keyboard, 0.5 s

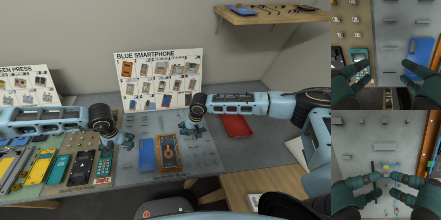R 132 575 327, 0 100 0, -99 0 -12, 14, tips 18 -15 110, 19 15 110, -19 14 109, -19 -15 109. L -198 526 226, 0 100 0, 99 0 12, 60, tips 19 38 120, 19 -38 120, -19 -38 120, -19 38 120. Base. Head -8 50. Camera 601, 0 77 64, 100 0 0

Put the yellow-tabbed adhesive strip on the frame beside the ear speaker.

R> f21 x1 L> x1
